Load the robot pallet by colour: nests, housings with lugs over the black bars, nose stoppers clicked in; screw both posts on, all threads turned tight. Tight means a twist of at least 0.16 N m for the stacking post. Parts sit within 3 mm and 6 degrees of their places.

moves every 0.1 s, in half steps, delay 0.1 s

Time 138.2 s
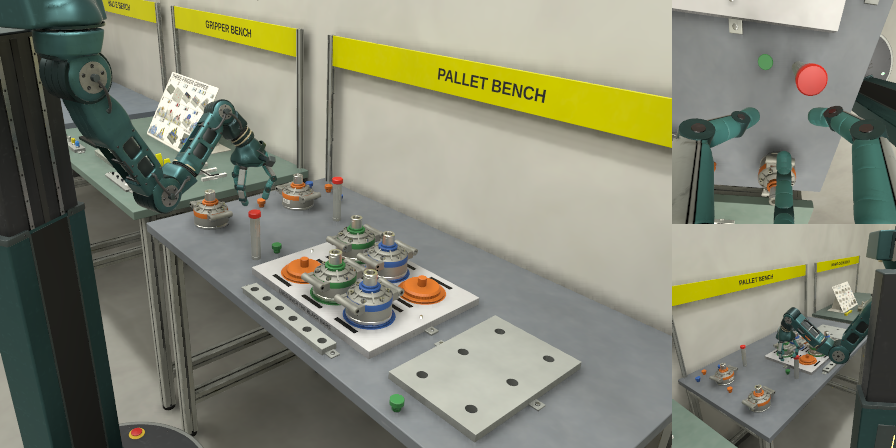C525 R446658639500600499404500471061t500461653i533519652m467519653e398636589

R431504583502472501500
R431506583502470501500
R431508583500470500500
R432508581500470500500
R435510576502472501500
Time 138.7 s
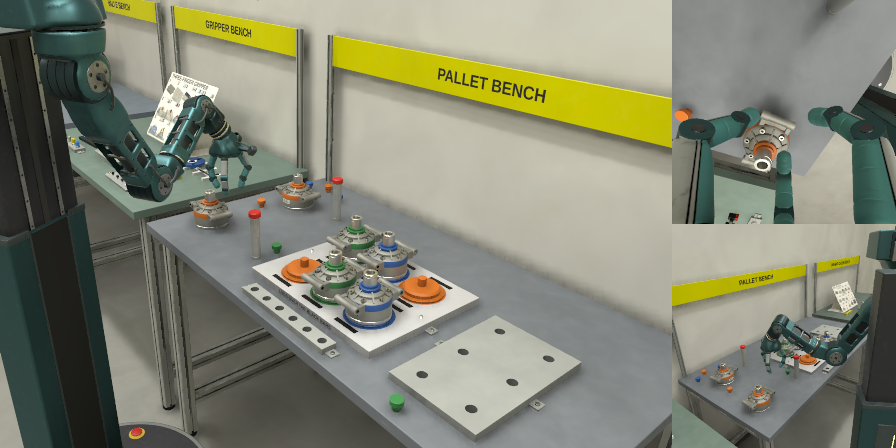C525 R425660664501600499417500444061t500461653i533519652m467519653e390632601

R442514566502476501500
R453516556502480501500
R464518544502484501500
R477518528502490501500
R488516514
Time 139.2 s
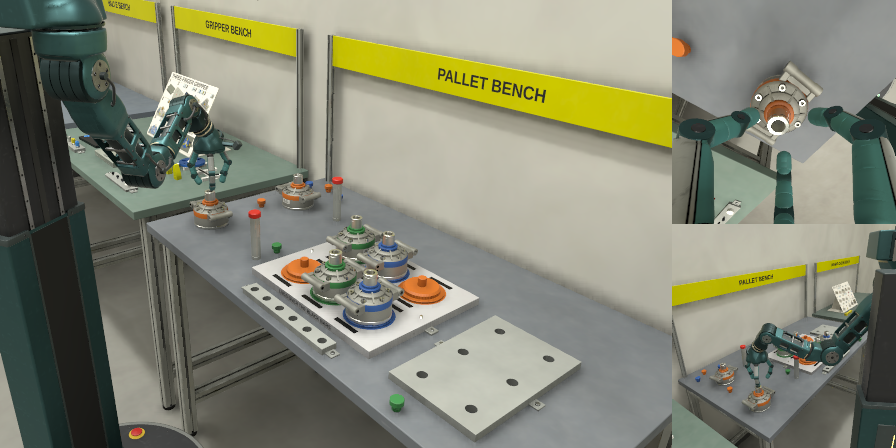C525 R412664680500600499430499429061t500461653i533519652m467519653e386628607

R495510504502498501500
hold
R500500500
hold
R500500500t500501500m501499500
R500506500t500506500i496498500m505497500
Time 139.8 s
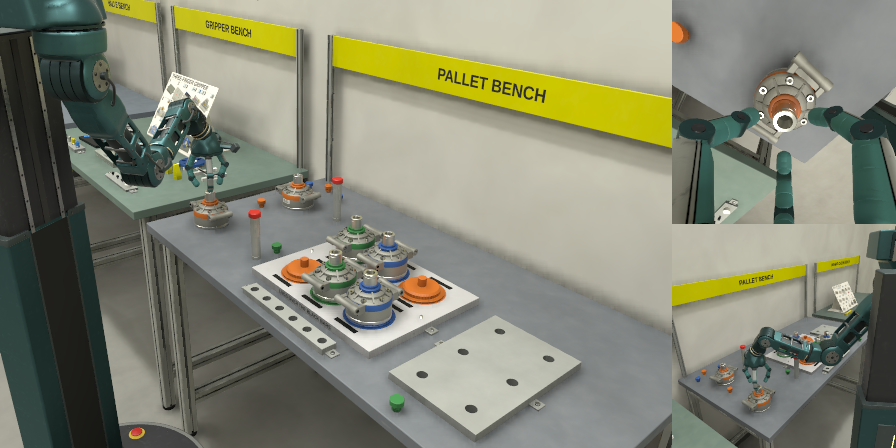C525 R410666681500600500431500428061t500461653i533519652m467519653e386628607

R503512499
R504522497t500506500i496498500m505497500
R501528498t500506500i496498500m505497500
R500530500t500506500i496498500m505497500
R500528500t500506500i496498500m505497500
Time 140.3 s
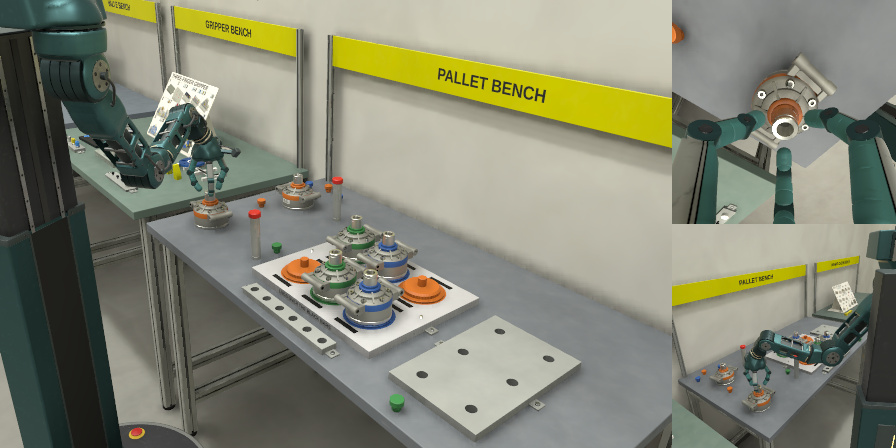C525 R411671681500600500431500428046t500470653i528516652m473515653e385629606

R500520500t500506500i496498500m505497500
R500512500t500506500i496498500m505497500
R501506498t500506500i496498500m505497500
Rt500506500i496498500m505497500
R500500500t500501499i496498500m505497499
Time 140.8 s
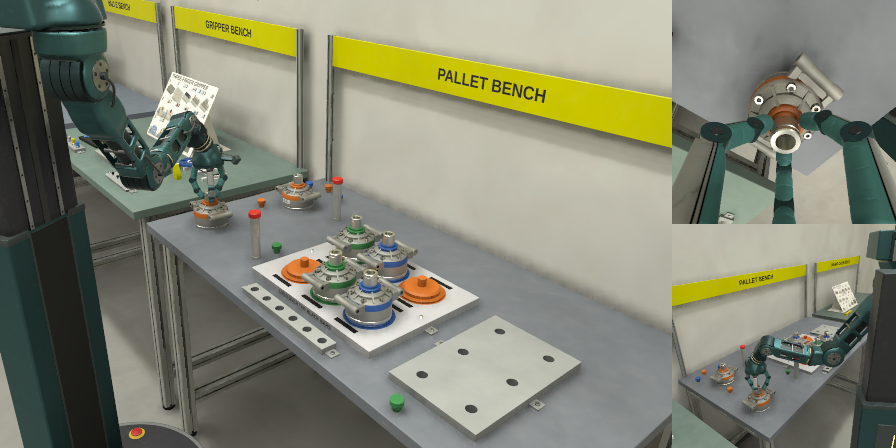C525 R411675681500600500431500428031t500479653i523513652m480512653e385630605

Rt500500499i496498500m501500499
Rt500503499i499500500m502499499
Rt500515494i486492493m516491492
Rt500523489i476486486m527484484
Rt500523488i475485484m528484482
hold
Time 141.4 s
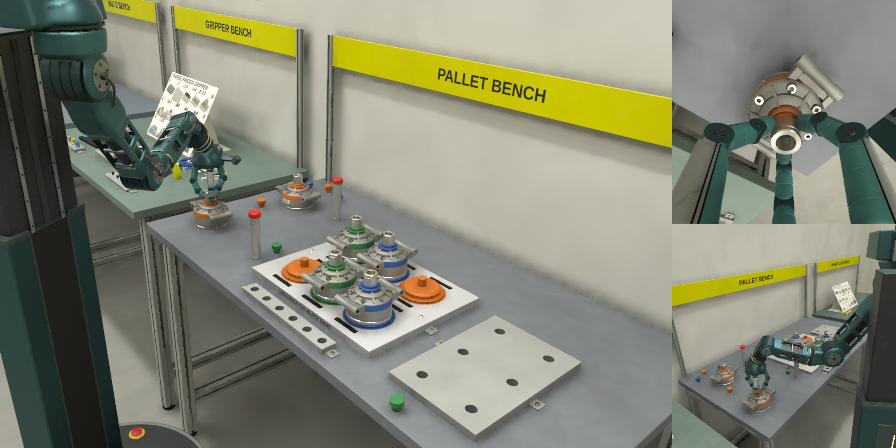C525 R411675681500600500431500428025t500481652i520511652m482510652e385630605

Rt500524487i472484482m530483480
Rt500523488i474485484m528484482
R498494499t500521489i476486485m526484483
R498484499
R500466500t500523488i474485484m528483481
R500446500t500525486i471483481m531482478
R506430494501502498500t500528483i468481477m534480474
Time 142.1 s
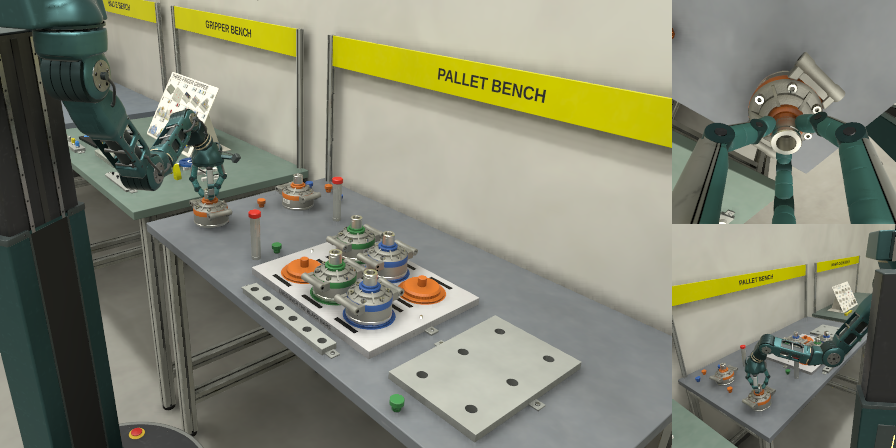C525 R411671681500600500431500428025t500481652i520511652m482510652e386629606

R513426485500508500500t500529483i467481476m535479473
R530430471500516500500
R549438454500526500500
R564448444498532499500
R571460439497534501500
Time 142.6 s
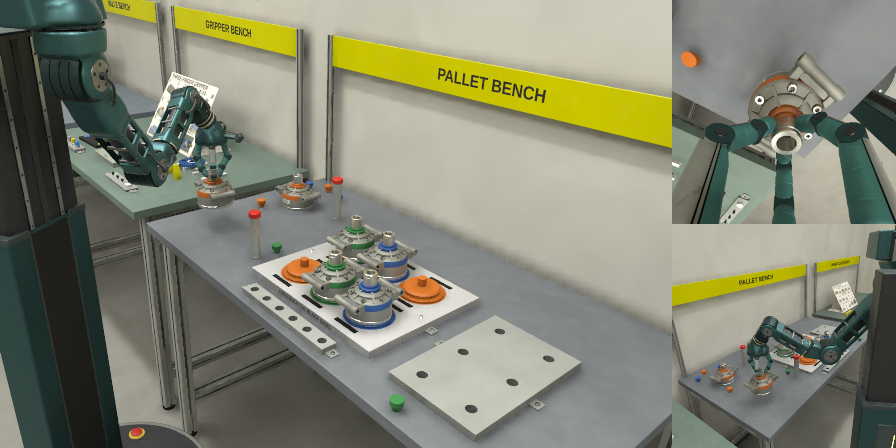C525 R417655675500600501423501436024t500482652i519511652m482510652e388628607

R577470440499536502500
R580476444500538500500
R581480445498538499500
R580484447498536499500
R581488445498536499500
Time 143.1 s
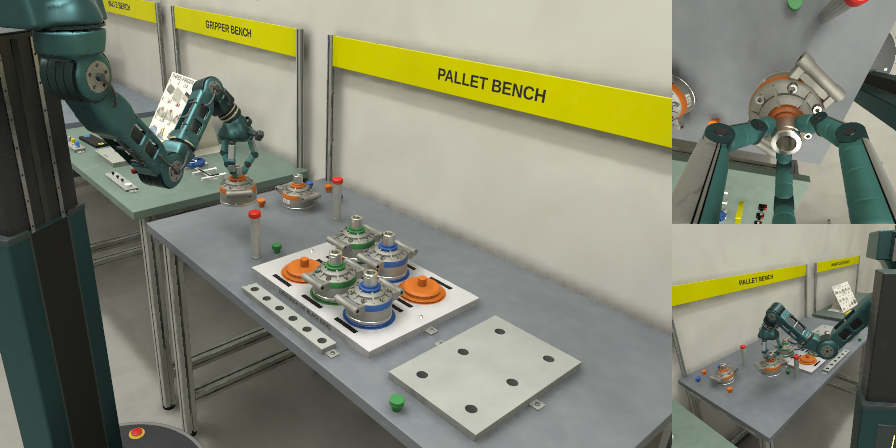C525 R438647659500600500406500466024t500482652i519511652m482510652e398627604

R581488445498536499500
R578488443500536500500
R576488442501536498500
R574488438498536499500
R570486436498536499500
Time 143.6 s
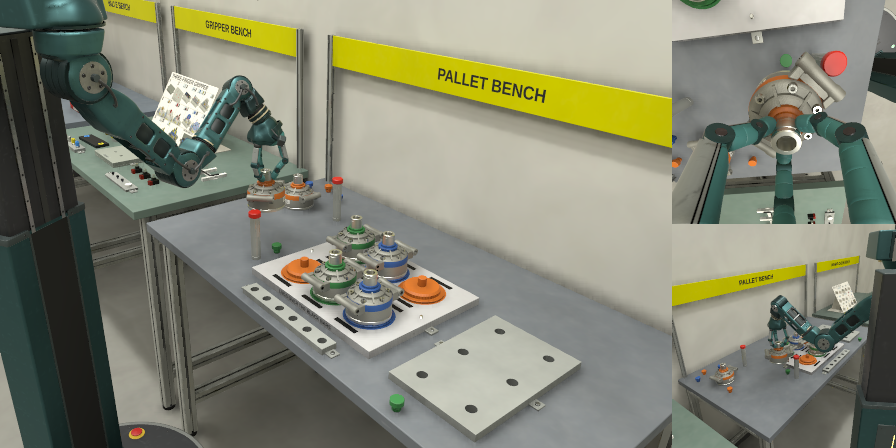C525 R460645644500600500400500499024t500482652i519511652m482510652e410625600

R566488432500536500500
R562492427501536498500t500528483i466481475
R555494423499536497500
R548496419498536499500
R540502412500536500500
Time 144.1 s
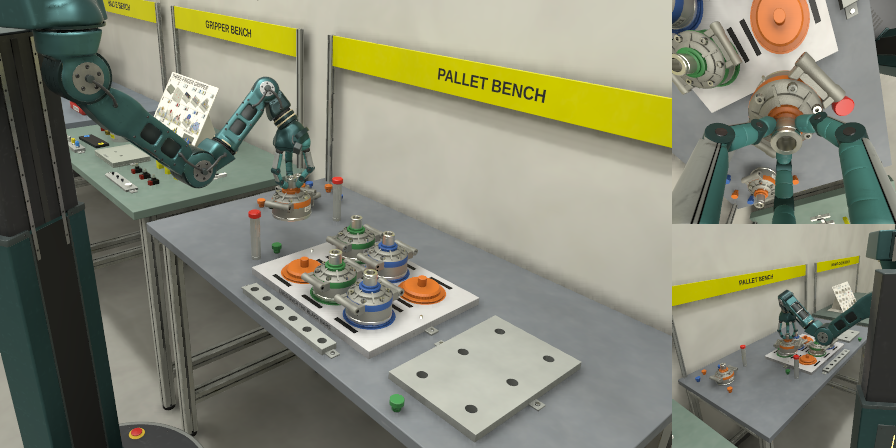C525 R479643623500600500407500537024t500482652i519511652m482510652e421622593

R533508404500536500500
R523520405498532499500
R514530414498528499500
R506540432500522500500
R502548455500514500500
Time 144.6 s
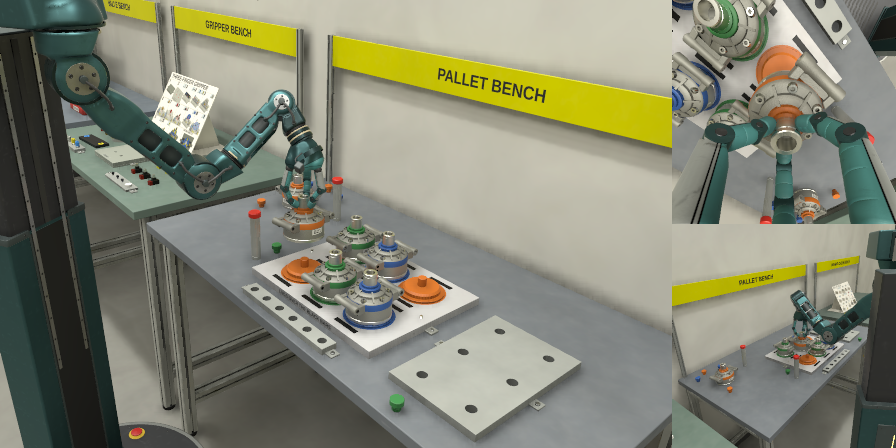C525 R486649599500600500422500563024t500482652i519511652m482510652e423627581

R499552477
R499548493498502499500
R498538499
R499524502
R497510501500500500500
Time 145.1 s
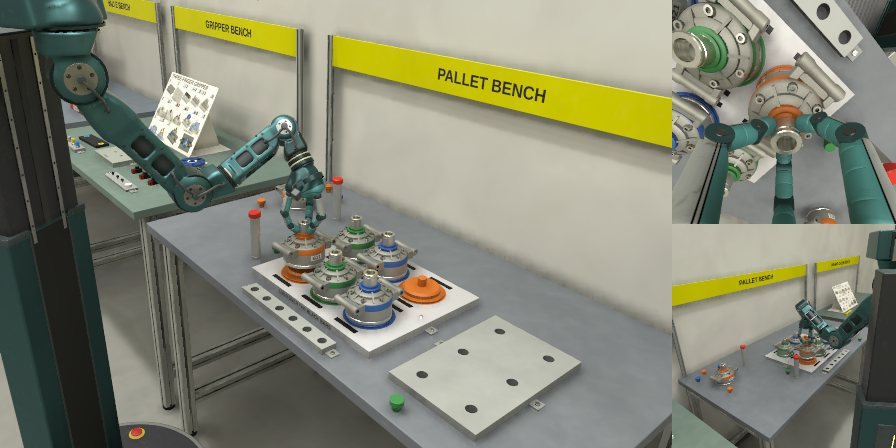C525 R486661594500600500425500566024t500482652i519511652m482510652e420631578

R498500499
hold
hold
hold
R500498500503500499500
R500500500505498498500
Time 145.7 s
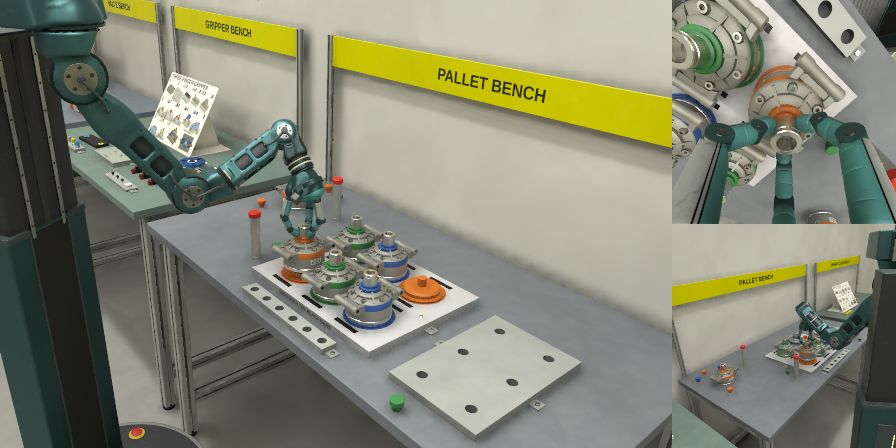C525 R486663594500600501425500566024t500482652i519511652m482510652e419631577

R499504497505498498500
R499506497
R498506499
R498508499
R498508499t500528484i466482475
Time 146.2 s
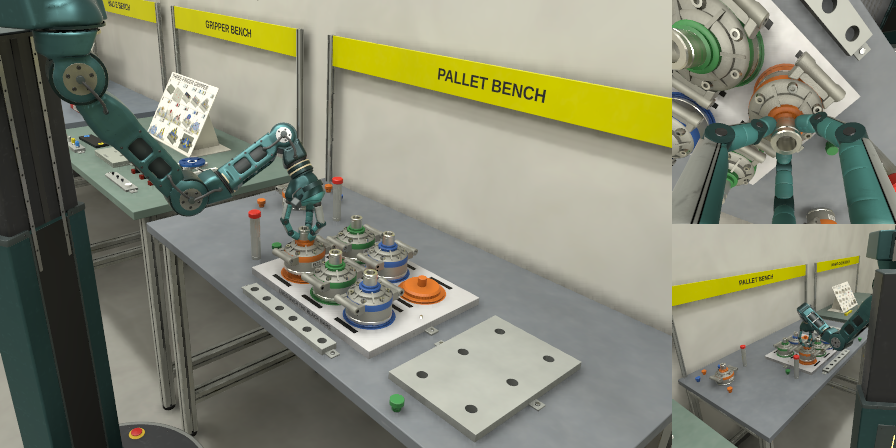C525 R486665594501600503425499566024t500482652i519511652m482510652e418632576

R498508499i466482475
R500508500i466482475
R500508500i466482475
R500508500i466482475
R498506499i466482475
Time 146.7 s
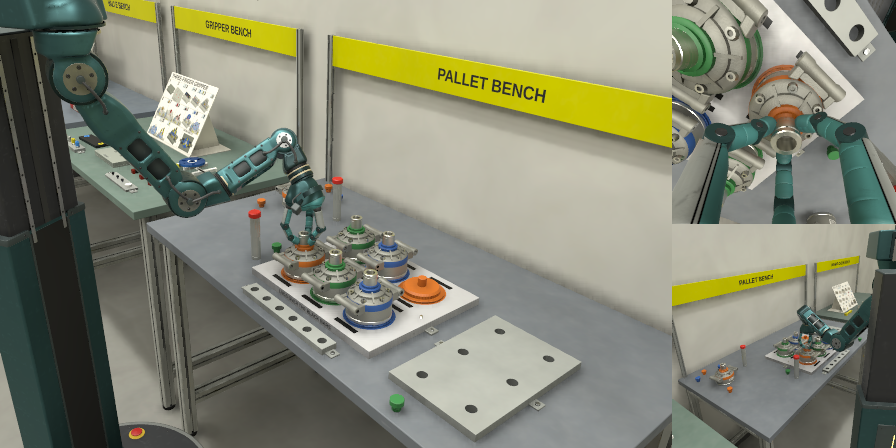C525 R486668594501600503425499566024t500482652i519511651m482510652e417633576

Ri466482475
R498504499500500500500i466482475
Ri466482475m536479472
Ri466482476
R498506499t500519490i476488486m525485484
R498504499t500505498i494497497m507496497
R500502500t500499500i501500500m499500500
R500502500t500499500
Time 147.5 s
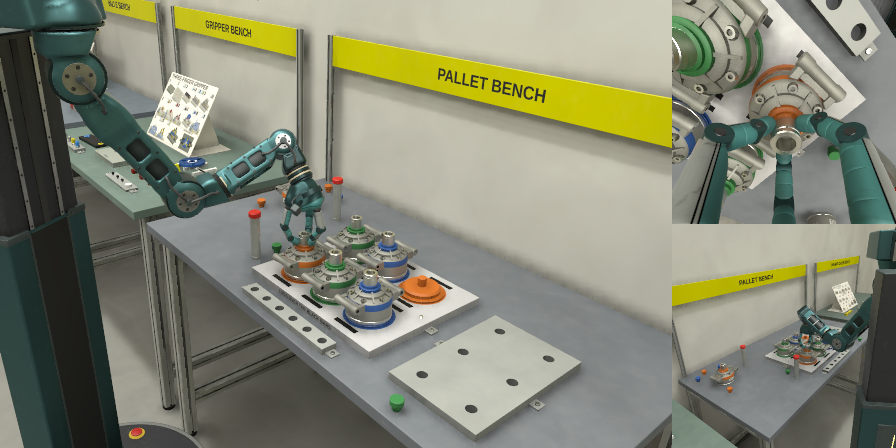C525 R486669594502600503425499566026t500481652i520512651m482511653e417633576

Rt500498500i501501500m499501500
R498498499t500498500i501501500m498501500
R498490499t500492500i506503500m494503500
R500468500t500486499i511506500m488507499
R502452501t500485500i513507501m488507500
R500450500i508505501
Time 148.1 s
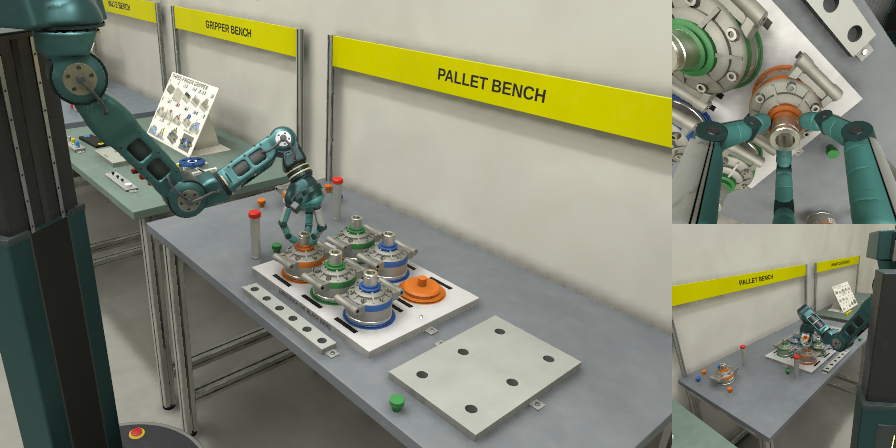C525 R486664594502600503425499566047t500469652i528516652m473516652e418632577

R500460500i503502500
R500472500
R500484500
hold
hold
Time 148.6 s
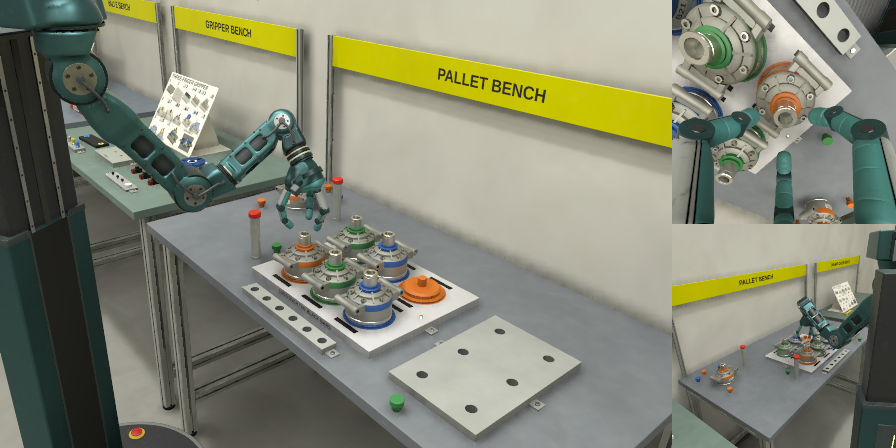C525 R486656594501600503425499566060t500462653i533519652m467519653e420630578

hold
B500500501
B501500508
B502500518
B503500530
R501500503 B504500541
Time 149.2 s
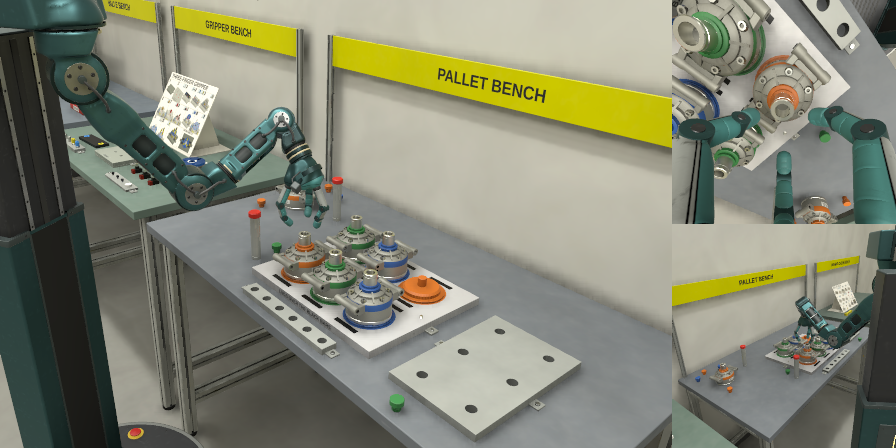C525 R485656600501600503421499562060t500462653i533519652m467519653e420630580

B505500551
B506500560
R499500502 B507500567
B507500572
B508501576
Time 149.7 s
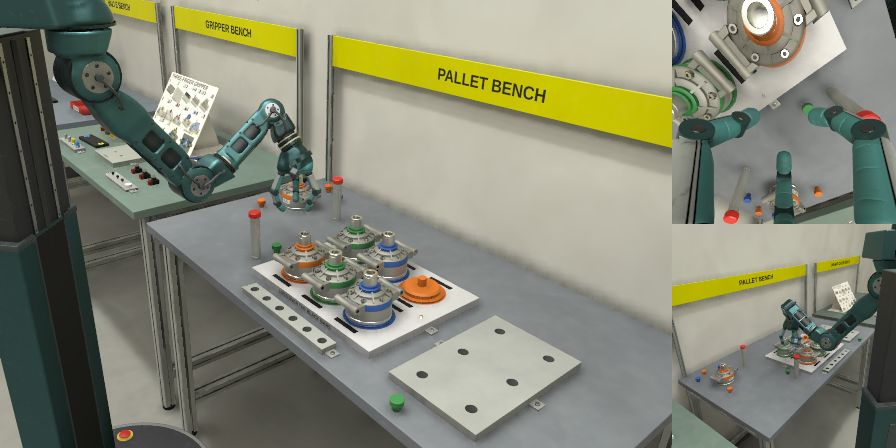C525 R476656628500600503409499542060t500462653i533519652m467519653e418630594

B508501578
B508501578
B508501576
B507501574
B507501569
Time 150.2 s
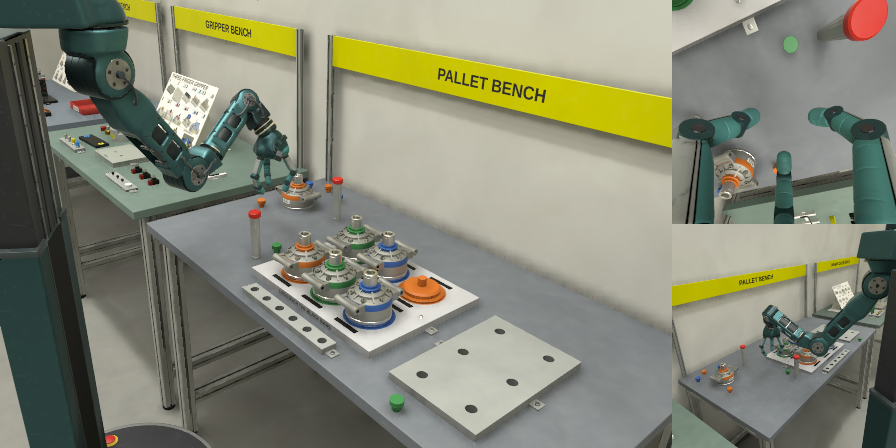C525 R456656659500600503401499514060t500462653i533519652m467519653e410630609

B506501563
B506500554
B505500545
B504500535
R501500498 B502500525
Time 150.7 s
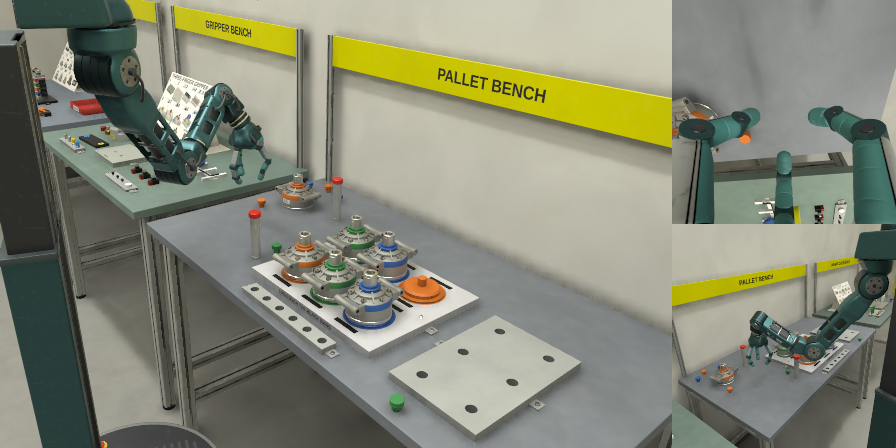C525 R439656675499600503400499496060t500462653i533519652m467519653e403630617

B501500513
R502498497 B503500505
B510500505
B521500511
R505504503 B533501517
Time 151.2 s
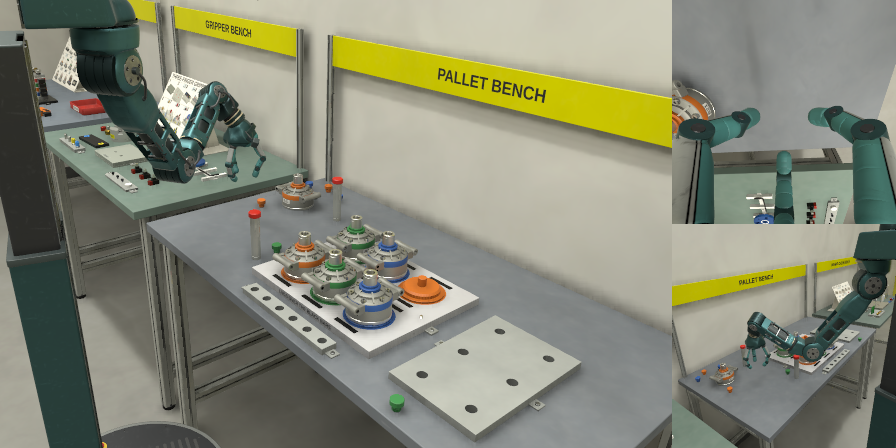C525 R437655679499600503400500491060t500462653i533519652m467519653e404630621

B544501522
R506504506 B552501525
B558501528
B563502532
B566502534
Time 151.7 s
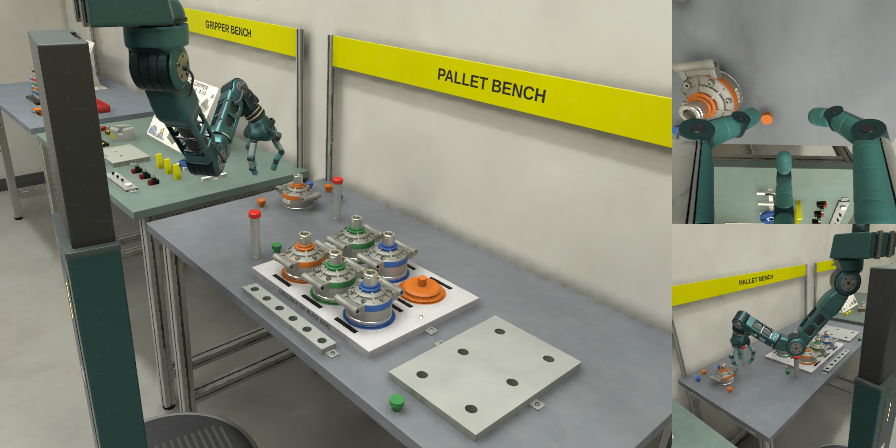C525 R450656696499600503402499483060t500462653i533519652m467519653e419630633

B566502533
B564502532
B561502530
B554502527
B546501523
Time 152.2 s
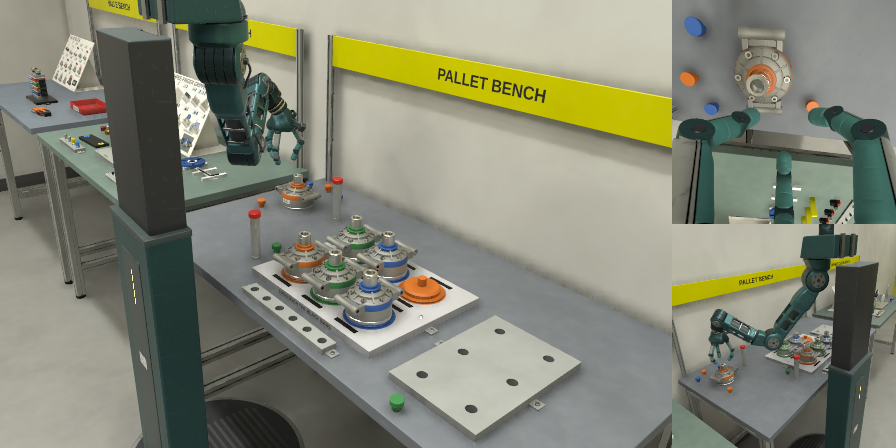C525 R465656724498600503405499469060t500462653i533519652m467519653e444630659

B537501518
B527501513
R497498496 B516500507
hold
hold
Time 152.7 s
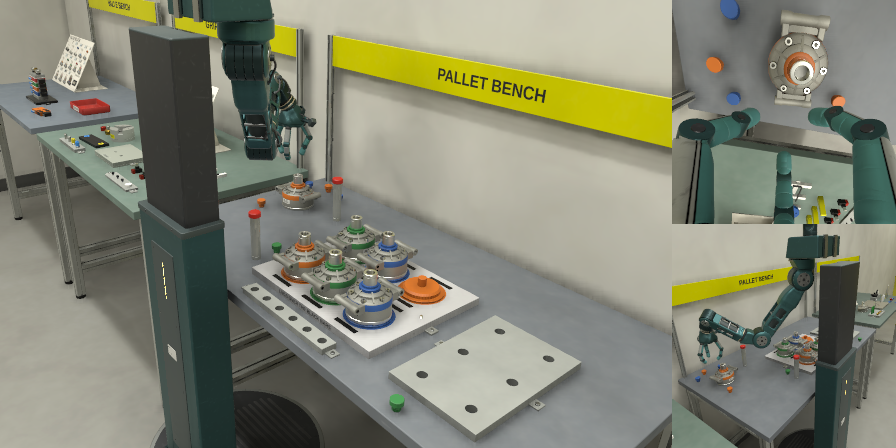C525 R470656733498600502406499466060t500462653i533519652m467519653e452630667

hold
hold
hold
hold
hold
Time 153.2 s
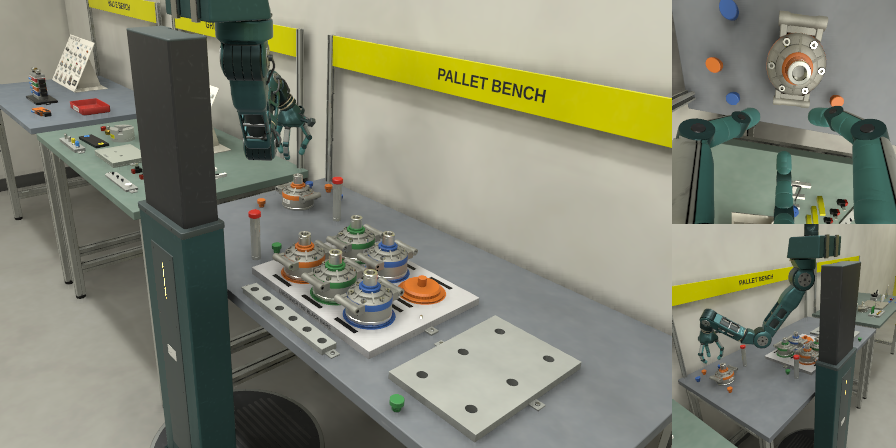C525 R469656733498600503406499466060t500462653i533519652m467519653e452630667

hold
hold
hold
R504504493
R511512485
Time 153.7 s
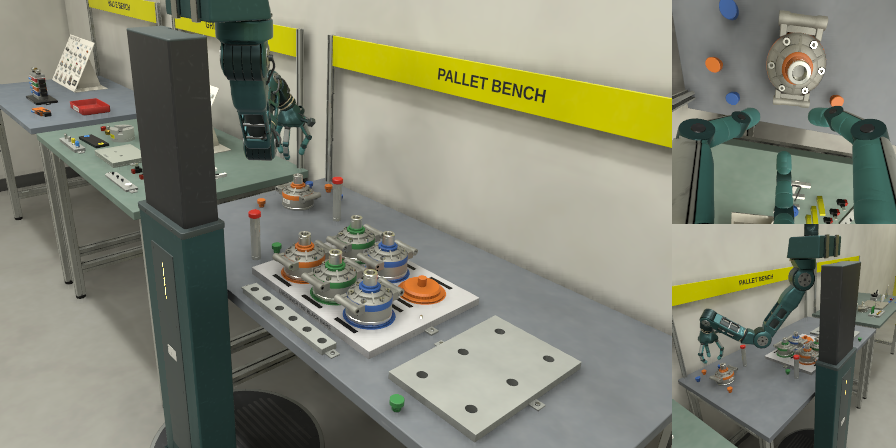C525 R469656732498600503406499465060t500462653i533519652m467519653e452630667

R517522470498502499500
R521528459497502498500
R522528457497502498500
R522526462497502498500
R516520472
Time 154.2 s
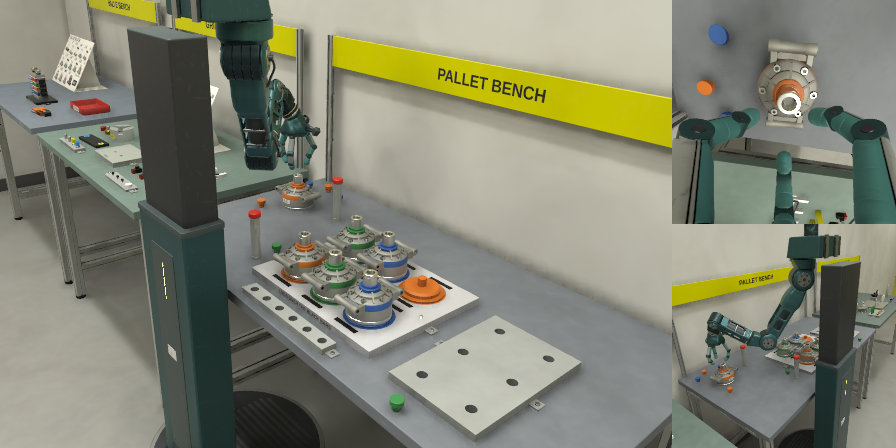C525 R474663722499600500406500467060t500462653i533519652m467519653e454636658

R510512483
R504506493
R503502499
hold
hold
R500508500t500503500i498499501m503498500
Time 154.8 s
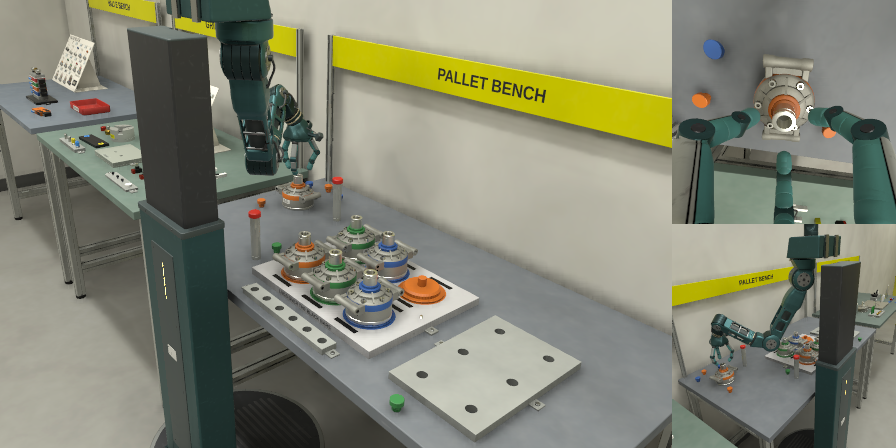C525 R476665720500600500406500467060t500462653i533519652m467519653e454637656

R500518500t500505500i496498501m505497500
R500528500t500505500i496498500
R500532500t500505500i495497500m505497500
R500532500t500505500i495497500m505497500
R500528500t500505500m505497500
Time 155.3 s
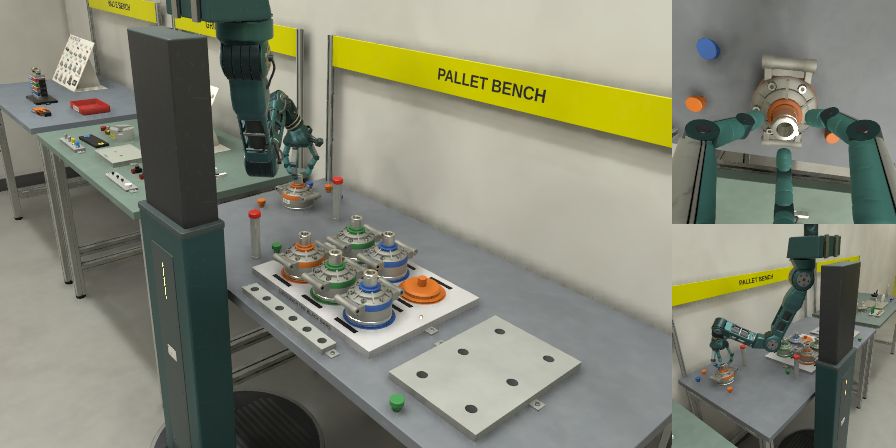C525 R476671720500600500406500467048t500468653i529517653m472516653e454638653

R500518500t500505500i495497500m505497500
R500512500t500505500i495497500m505497500
Rt500505500i495497500m505497500
Rt500505500i495497500m505497500
Rt500505500i495497500m505497500
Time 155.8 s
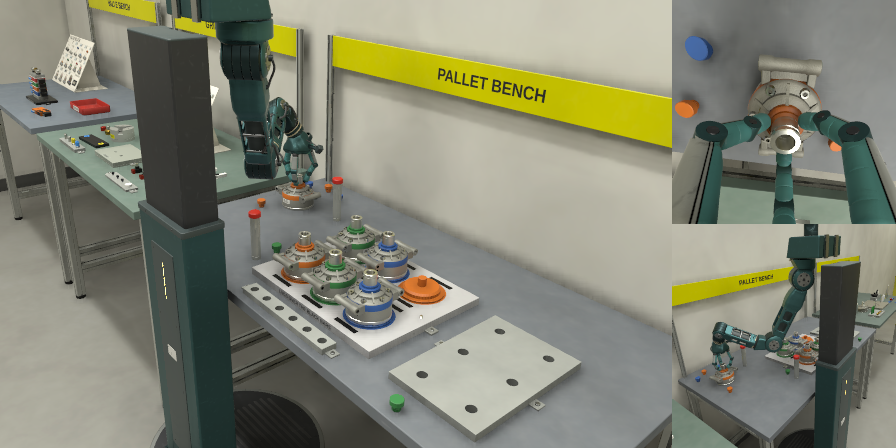C525 R476675720500600500406500467032t500476652i522513653m479512653e454639652

Rt500505500i498499500m503499500
Rt500505498i493496497m507496497
Rt500516492i479488488m521488487
Rt500525485i467481477m533481476
Rt500528483i464479473m536479472
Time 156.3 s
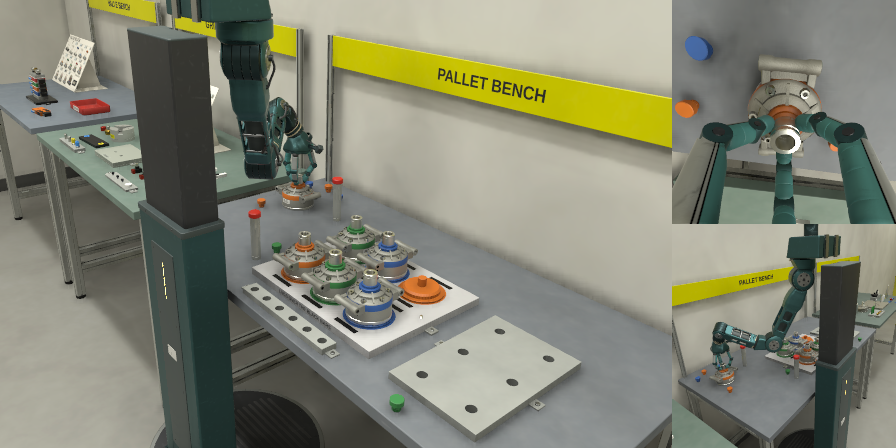C525 R476675720500600500406500467025t500480652i519511652m482510652e454639652

Rm535480473
hold
R500496500
R500488500
R500476500
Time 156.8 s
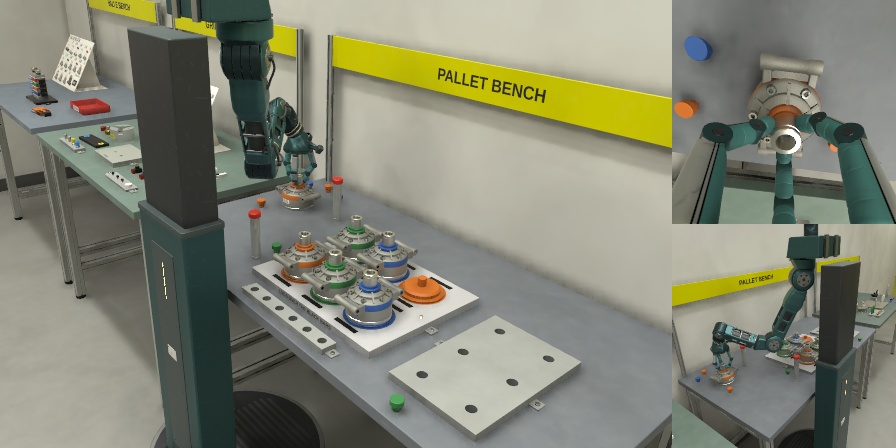C525 R476675720499600500406499467024t500481652i519511652m483510652e454639653

R500454500
R500432500
R505410498501498498500
R514400496498496499500
R531400490498490499500
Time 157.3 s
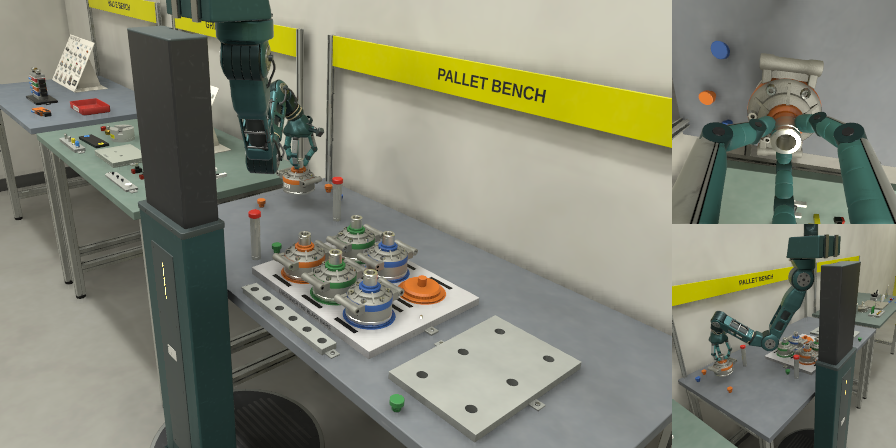C525 R477658720500600501406500466024t500481651i519511652m483510652e454636657

R551406483500484500500
R570422473500482500500
R586440466500480500500
R595460457500484500500
R596474451500490500500
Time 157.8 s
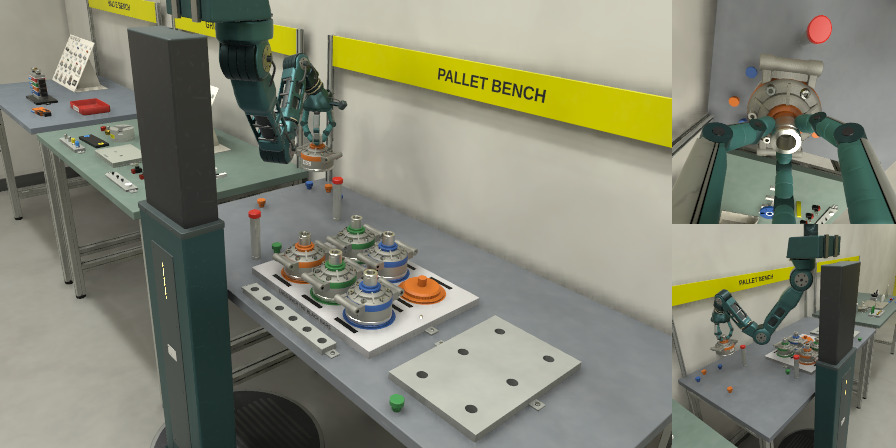C525 R497637712500600500413500451024t500481652i519511652m483510652e467630664

R595488445500500500500
R593494440500510500500
R590496434498520499500
R586496429498526499500m534481474
R580496423500528500500
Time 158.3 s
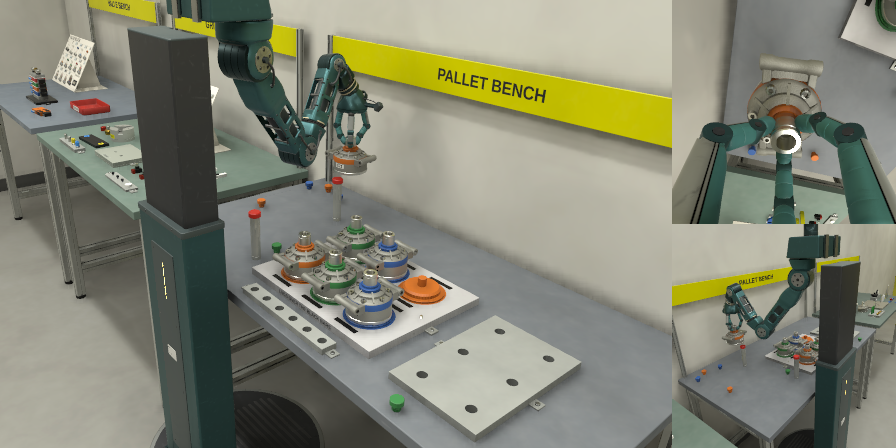C525 R522636696500600500408500461024t500481652i519511652m483510652e481630657

R575496420501530498500
R570496416501530498500
R564496410498530499500
R557498406498530499500
R553498401498530499500
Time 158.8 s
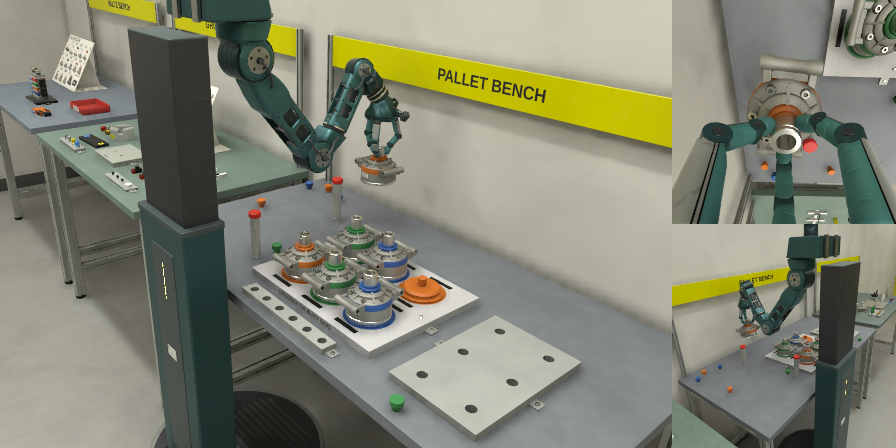C525 R539636675500600500401500486024t500481652i519511652m483510652e489630648

R548496398500530500500m534482474
R542496397500530500500m534482474
R535496396498530499500m534482474
R532496394498530499500m535482474
R527496391498530499500m535482474
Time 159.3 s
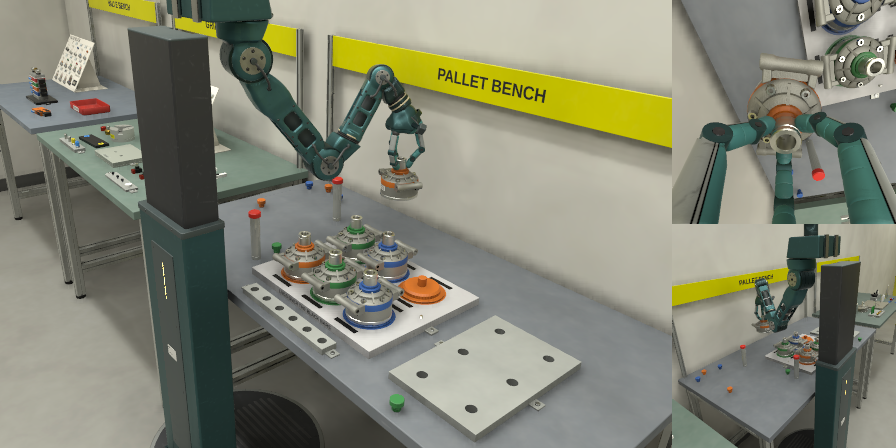C525 R552636644500600500401500517024t500481652i519511652m483510652e497631633

R522496391498530499500m535482474
R518496391498530499500m535482474
R515496391500530500500i464480473m535482474
R512498392500532500500i464480473m535482474
R510500393498534499500i464480473m535482474
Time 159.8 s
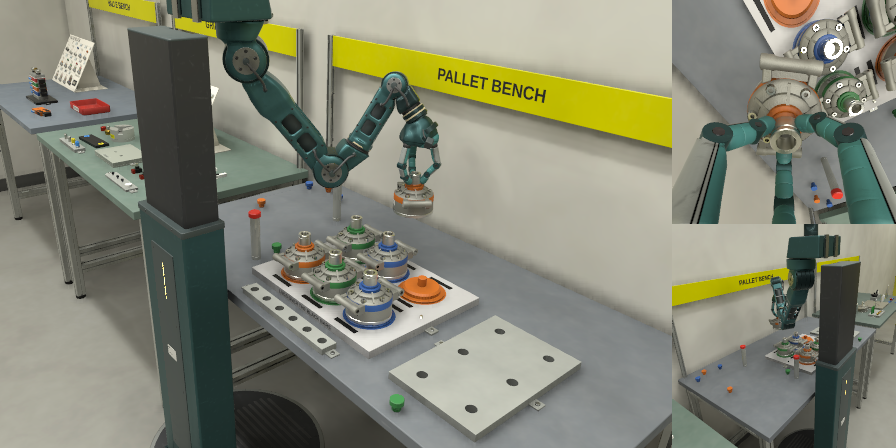C525 R557636614500600501411499545024t500481652i519511652m483510652e501630619

R506502403498536499500i464480473m535482474
R504504415498536499500i464480473m535482474
R502506428498538499500i464480473m535482474
R500508434498538499500i464480473m535482474
R501512441498538499500i464480473m535482474
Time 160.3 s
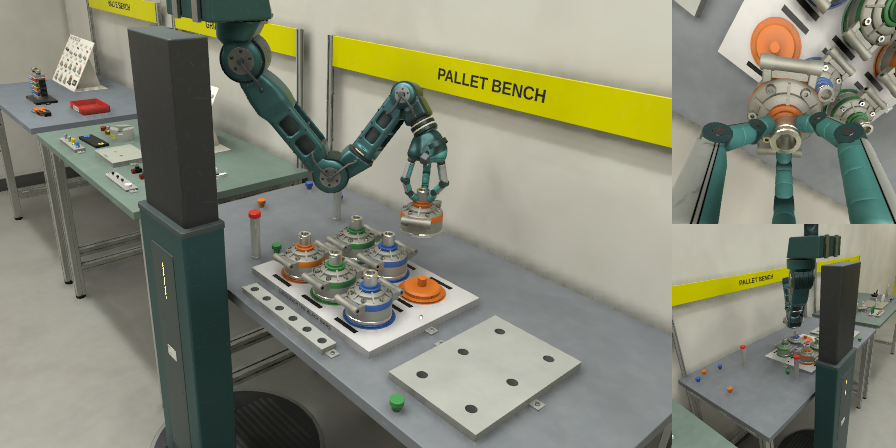C525 R558639591500600500431500573024t500481652i519511652m483510652e502630609

R501514445500538500500i464480473m535482474
R500518447500538500500i464480473m535482474
R499522449498538499500i464480473m535482474
R498528455497536501500i464480473m535483474
R498534462499532502500i464480473m535483474
